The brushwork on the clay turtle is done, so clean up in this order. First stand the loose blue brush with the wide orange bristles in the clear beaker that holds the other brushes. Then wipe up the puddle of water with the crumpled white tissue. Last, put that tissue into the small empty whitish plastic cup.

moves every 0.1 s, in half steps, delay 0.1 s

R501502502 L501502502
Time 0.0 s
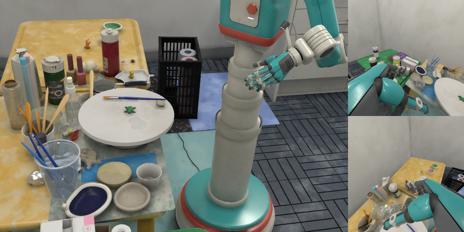C536 R469598530429558460469526591063t510492581i514569582m503570583r492570580l481569568e485547565 L550622465422553534538496593063t510508581i514431582m503430583r492430580l481431568e611629510

R501506502 L501506502
R503516501e510500493 L503516501e509508491
R503528501e516506491 L503528501e515518489
R503538501e514518492 L503540501e515528489
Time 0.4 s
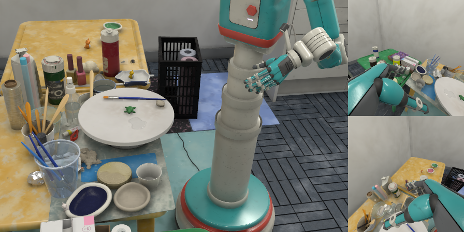C536 R469601530430558460470526591063t510492581i514569582m503570583r492570580l481569568e485547564 L550625465422553534538496593063t510508581i514431582m503430583r492430580l481431568e612630510

R501548502e508528488 L501548502e512532492
R501552502e505532487 L501552502e510534493
R501548502e505532491 L501548502e508534492
R501542502e506532495 L501542502e507536490
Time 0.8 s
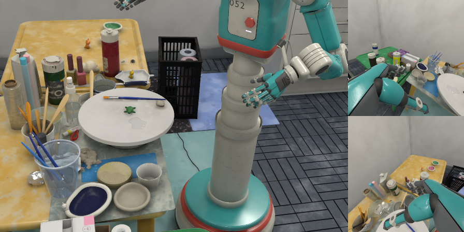C536 R469611529430558460469526591063t510492581i514569582m503570583r492570580l481569568e487552561 L550635465422553534538496593063t510508581i514431582m503430583r492430580l481431568e615637509

R501542502e506532495 L501542502e507536490
R500544500e511526491 L503542501e505536491
R500546500502500499500e513526485 L503542501e505536491
R499546498e506532489 L501544502e505536491
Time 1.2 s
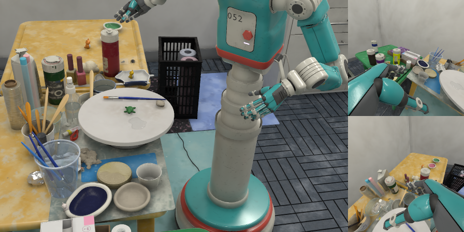C536 R468619529430558460470526592063t510492581i514569582m503570583r492570580l481569568e488559560 L550643465422553534538496593063t510508581i514431582m503430583r492430580l481431568e616645509

R499548498502500499500e499538494 L501544502e505536491
R500550500503500497500e497542493 L501542502e507536490
R500552500e497544493 L501542502e507534490
R497552499502500499500e494544492 L501544502e505534491
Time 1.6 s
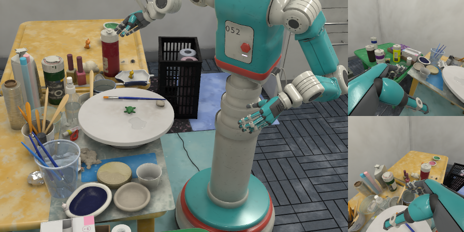C536 R468629529430560461470525592063t510492581i514569582m503570583r492570580l481569568e489568557 L550652465422553534538496593063t510508581i514431582m503430583r492430580l481431568e618653508

R497548499504500498500e495542494 L501540502e505534491
R499544498e496540495 L501536502e506532489
R500536500502500499500e501536502 L501530502e509530485
R500524500e502524505 L503518501e509520485
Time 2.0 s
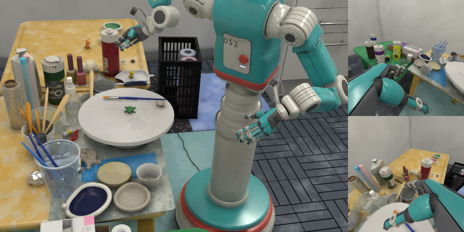C536 R467640528431562462470524593063t510492581i514569582m503570583r492570580l481569568e487577555 L550661465422553534538496593063t510508581i514431582m503430583r492430580l481431568e619660507

Le506504489
L502502504
hold
hold
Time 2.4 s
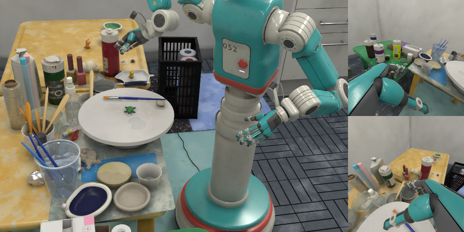C536 R467642528431562462470523593063t510492581i514569582m503570583r492570580l481569568e488580556 L550662466422553534538496593063t510508581i514431582m503430583r492430580l481431568e621662506

hold
hold
Ri499500500m500492500r500497501
Ri498500499m500474493r500482499l501490504
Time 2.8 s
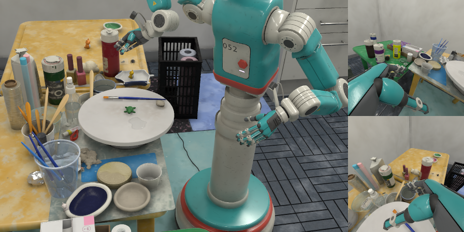C536 R467642528431562462470523593063t510492581i514569582m503570583r492570580l481569568e487580556 L550662466422553534538496593063t510508581i514431582m503430583r492430580l481431568e621662506

Rt500499499i497500499m501463478r501461485l503470501
Rt500499498i497500498m501470468r502462468l505459485
Rt500500498r501479468l503470469
Rt500500499r501494480
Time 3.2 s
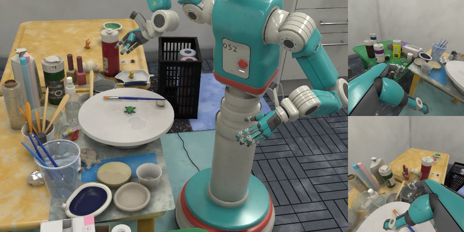C536 R467642528431562462470523593048t510492581i511568582m503532562r493532566l484538568e487580556 L550662466422553534538496593063t510508581i514431582m503430583r492430580l481431568e621662506

Rm500499496r500499494l500499487
Rr500500496l501500496
R501502502495504498500t500504498i500495496l500500498
R503502503485512496500t500511493i500489493e488512518
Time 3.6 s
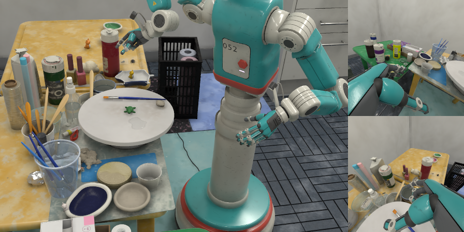C536 R467642528431562462471524593046t510492580i510569580m504528549r493526545l486525541e487580556 L550662466422553534538496593063t510508581i514431582m503430583r492430580l481431568e621662506

R503500503473524494500t500511493i500489493e474526531
R503500503459536492500t500510495i500490496e471534537
R505500502452542491500t500509498i500491499
R507502501449546488500t500508499i501490500
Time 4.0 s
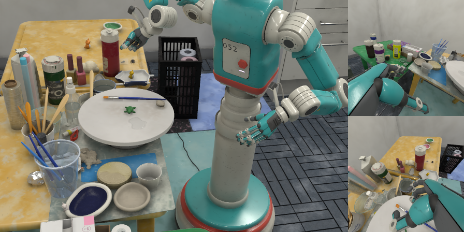C536 R468641528427558463487542590028t510504573i510556573m504528549r493527544l486525540e483585562 L550662466422553534538496593063t510508581i514431582m503430583r492430580l481431568e621662506

R509504500447550489500i501495500
R509508500449552488500t500502500i500496500
R511512500450552485500i500498500
R512514501451552484500
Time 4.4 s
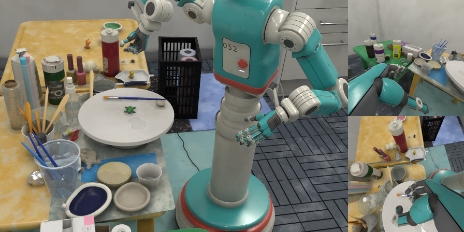C536 R469642528419551471526575561016t510512572i511547573m504528549r493527544l486525540e481589568 L550662466422553534538496593063t510508581i514431582m503430583r492430580l481431568e621662506

R512516501453554484500t500502499i500498499
R513518501457556482500t501507498i501494497m501500499r500500499l501501499
R513518499458556479500t501503500i500499500m500501500r500499500e490534522
R514518498457556477500i500502501r500500501
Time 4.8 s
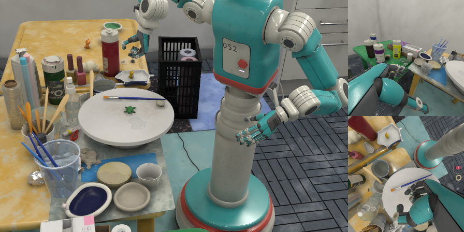C536 R471645528417554485550584522012t510514572i511544572m504528549r493527543l486526540e479594574 L550662466422553534538496593063t510508581i514431582m503430583r492430580l481431568e621662506

R514520498459558477500t500500501r500500501
R516520497463558475500
R516520497465558472500
R515520495465556470500
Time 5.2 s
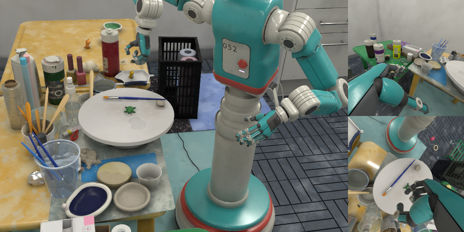C536 R475649528425566502563573472011t511516572i511546573m504529549r493526544l486526539e477603579 L550662466422553534538496593063t510508581i514431582m503430583r492430580l481431568e621662506

R515522495466556469500
R517522495467556466500
R517522495468556464500
R517524495470556463500
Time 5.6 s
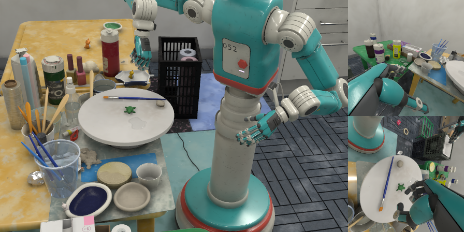C536 R479654526450586511554541426011t511516572i511546573m504529549r493526544l486526539e477617585 L550662466422553534538496593063t510508581i514431582m503430583r492430580l481431568e621662506

R520528496472556462500e524590515
R523530497471554460500e536584517
R521534497471552460500
R520542496475550463500
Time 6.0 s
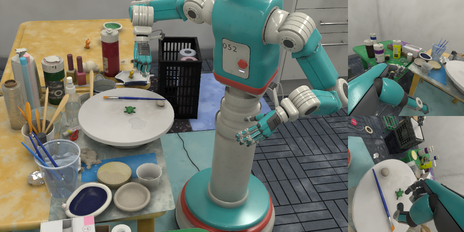C536 R484660525481598505525510404011t511516572i511546573m504529549r493526544l486526539e483638589 L550662466422553534538496593063t510508581i514431582m503430583r492430580l481431568e621662506

R517552495480540470500
R512560497487524482500
R504562500
R503556501
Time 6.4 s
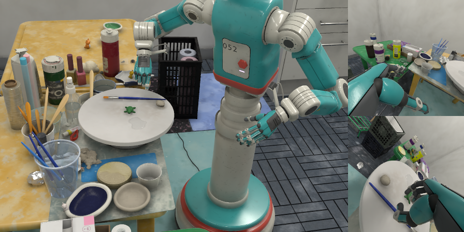C536 R487671523500600495501495400011t511516572i511546573m504529549r493526544l486526539e494651593 L550662466422553534538496593063t510508581i514431582m503430583r492430580l481431568e621662506

R502542499
R501522502500500500500
R501508502
hold
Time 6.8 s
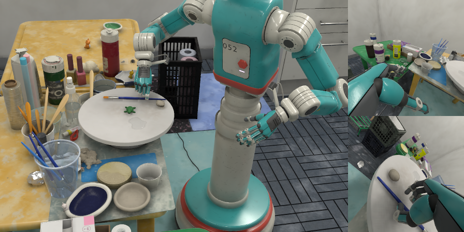C536 R487678523500600495501495400011t511516572i511546573m504529549r493526544l486526539e498654593 L550662466422553534538496593063t510508581i514431582m503430583r492430580l481431568e621662506

hold
R501502502
R500508500
R500512500
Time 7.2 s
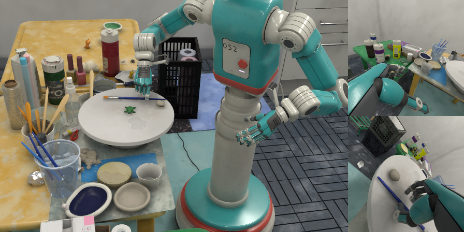C536 R487679523500600495501495400011t511516572i511546573m504529549r493526544l486526539e498654593 L550662466422553534538496593063t510508581i514431582m503430583r492430580l481431568e621662506

R500512500
R501512502
R501514502
R501514502
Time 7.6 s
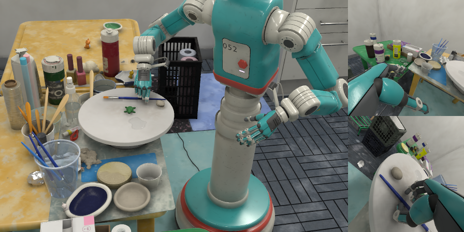C536 R487681523500600495501495400011t511516572i511546573m504529549r493526544l486526539e499654593 L550662466422553534538496593063t510508581i514431582m503430583r492430580l481431568e621662506

R501500502
hold
R500502500
hold
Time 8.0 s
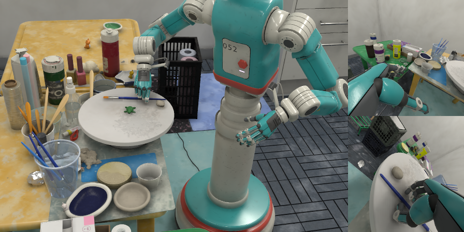C536 R487681523500600495501495400011t511516572i511546573m504529549r493526544l486526539e499654593 L550662466422553534538496593063t510508581i514431582m503430583r492430580l481431568e621662506

hold
hold
Rt501504500i500496500
Rt500506500i500495500
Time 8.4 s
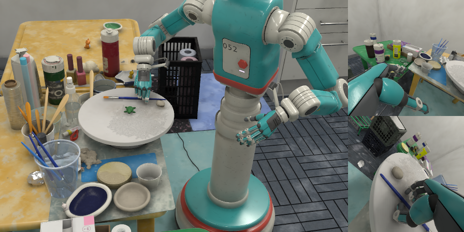C536 R487681523500600495501495400011t511517572i511546573m504529549r493526544l486526539e499654593 L550662466422553534538496593063t510508581i514431582m503430583r492430580l481431568e621662506

Rt500505500i500495500
Ri501495500
Ri500495500
Ri500495500
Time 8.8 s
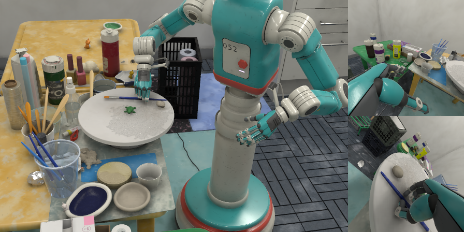C536 R487681523500600495501495400003t511522572i512541573m504529549r493526544l486526539e499654593 L550662466422553534538496593063t510508581i514431582m503430583r492430580l481431568e621662506

R501504502t500502500i500495500
R501506502t500503500i501495499
Rt500504500
R503506501t500500499i500499499
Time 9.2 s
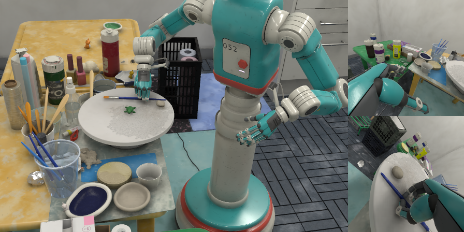C536 R487681523500600495501495400000t511524572i512535573m504529549r493526544l486526539e499654593 L550662466422553534538496593063t510508581i514431582m503430583r492430580l481431568e621662506

Rt501503498i501496498m500500499r500500499
Rt501505497i501494497m500500498r500500498l500500498
Rt501505498
R501504502i500496499m500500498r500500498
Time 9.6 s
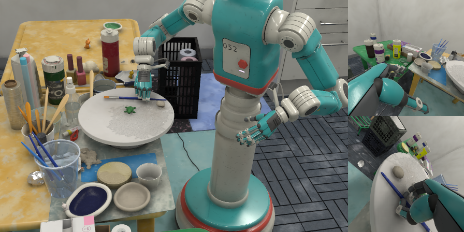C536 R487682523500600495501495400000t511524571i513534572m504529548r493526543l486526538e499655593 L550662466422553534538496593063t510508581i514431582m503430583r492430580l481431568e621662506

Ri501496498m500500498r500500498l500500498
hold
R501506502
Rt500504499m501500498r500500498l500500499
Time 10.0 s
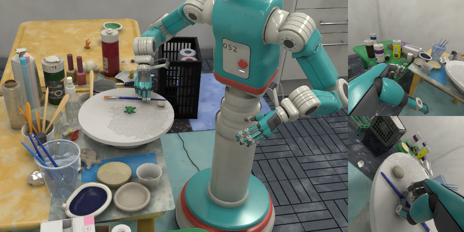C536 R487682523500600495501495400000t512524571i514534572m504529545r494526540l486526536e499654593 L550662466422553534538496593063t510508581i514431582m503430583r492430580l481431568e621662506

hold
hold
hold
hold
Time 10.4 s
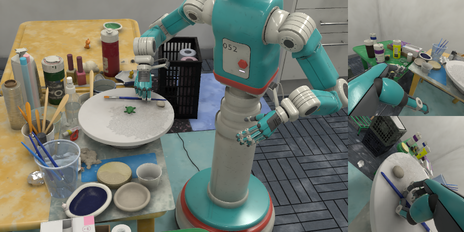C536 R487682523500600495501495400000t512524571i514534572m505529544r494526539l486526535e499655593 L550662466422553534538496593063t510508581i514431582m503430583r492430580l481431568e621662506

R501494502
R500482500
R495462494497504497500t502505498i499495498r500501500l500501500
R489446481492510492500t502506498i499494497m500500499l500501499
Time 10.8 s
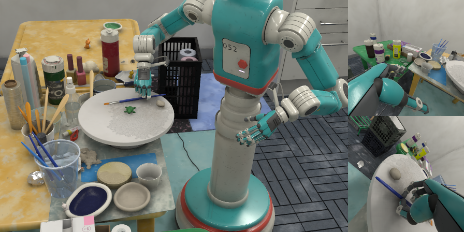C536 R487679523501600495501495400000t511524572i514534572m505529544r494526539l486526535e498654593 L550662466422553534538496593063t510508581i514431582m503430583r492430580l481431568e621662506

R473442453485520485500
R457444427476532476500t502506497m500500498r500501499
R449444415472538471500
R450444413469538470500
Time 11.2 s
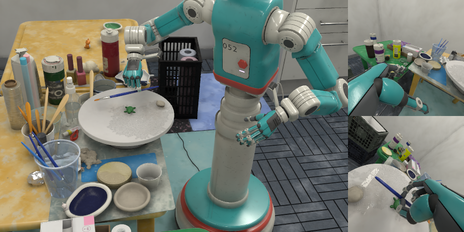C536 R481668513510598483485485402000t512524572i515534573m505529542r494527538l486527534e490654585 L550662466422553534538496593063t510508581i514431582m503430583r492430580l481431568e621662506

R452446412468538468500e477516409
R452448412470536467500e485514404
R454450411469534466500
R454452411468532464500
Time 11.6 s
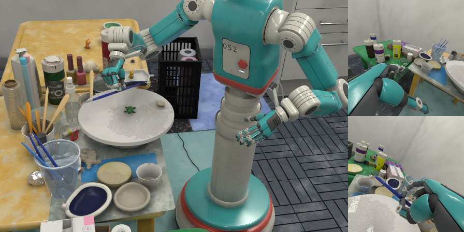C536 R469654490526585455450472418000t512524572i515533573m505529541r494528538l486527534e485657567 L550662466422553534538496593063t510508581i514431582m503430583r492430580l481431568e621662506

R453452409468530464500
R453454405467528466500i499494496m500501500r500501499
R454456402470526467500
R454460402470526467500
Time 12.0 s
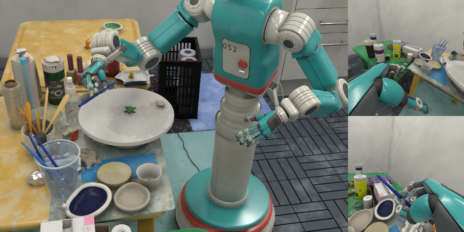C536 R459643469534563430426472438000t512524572i513534573m505530541r494528537l486527534e485655546 L550662466422553534538496593063t510508581i514431582m503430583r492430580l481431568e621662506

R460468404470526472500t502507497i501495497
R466476410472526477500
R475486428477522484500
R485494452484516489500
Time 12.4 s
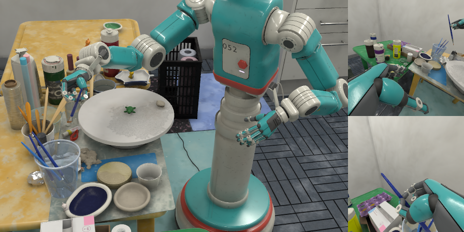C536 R451636450532542415413477456000t512524572i512534573m505530541r494529537l486527534e488644527 L550662465422553534538496593063t510508581i514431582m503430583r492430580l481431568e621662506

R493498479491510495500
R498500496
hold
hold
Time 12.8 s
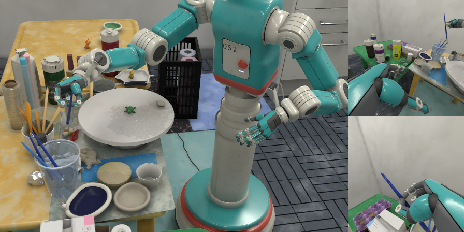C536 R449635443527534410409479465000t512524572i512534573m505530541r494529537l486527534e489636521 L550662465422553534538496593063t510508581i514431582m503430583r492430580l481431568e621662506

hold
hold
R504512505493504503500
R503522503488508508500
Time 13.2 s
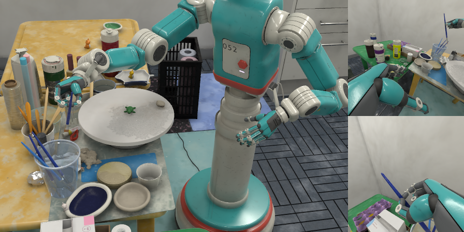C536 R449635442526534410409478465000t512524572i512534573m505530541r494529537l486527534e489636521 L550662466422553534538496593063t510508581i514431582m503430583r492430580l481431568e621662506

R505526502483510510500
R505526502481510511500
R505524502483508510500
R502522504487508506500
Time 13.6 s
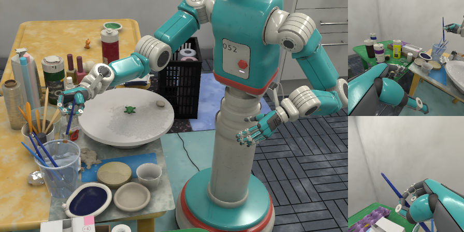C536 R449640442518524405409468475000t512524572i512534573m505530541r494529537l486527534e492641522 L550662465422553534538496593063t510508581i514431582m503430583r492430580l481431568e621662506

R502514504493506503500
hold
Rt500506497
hold
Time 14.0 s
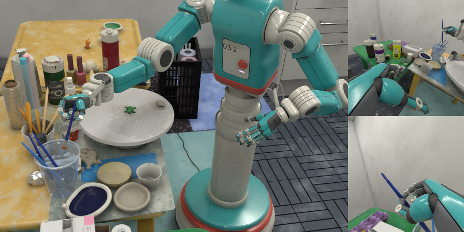C536 R449643441514520403409465479000t512524572i512534573m505530541r494529537l486527534e494641520 L550662465422553534538496593063t510508581i514431582m503430583r492430580l481431568e621662506

hold
hold
R502506505e498502501 L501506502
R502520505e499522498 L501520502e506508489
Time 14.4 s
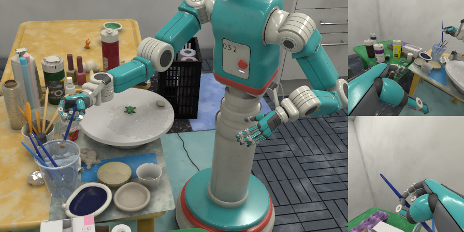C536 R449643441514520403409465479000t512524572i512534573m505530541r494529537l486527534e494641520 L550663465422553534538496593063t510508581i514431582m503430583r492430580l481431568e621662506

R502538504e500542496 L501538502e511518486
R501550502502500499500e502552495 L501550502e511528486
R500552504e500556496 L501552502e508532488
R501544506e497556499 L501546502500500500500e506532489
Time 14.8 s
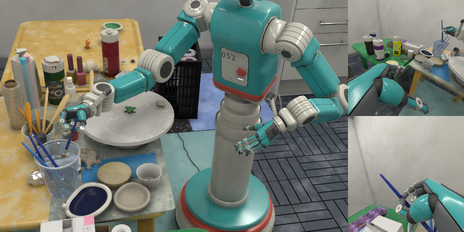C536 R449650441515521403409465479000t512524572i512534573m505530541r494529537l486527534e494650520 L550670465422553534538496593063t510508581i514431582m503430583r492430580l481431568e623666505

R502530505498500501500e497554499 L502534504e507530486
Re499532498 Le507514486
hold
R504496505
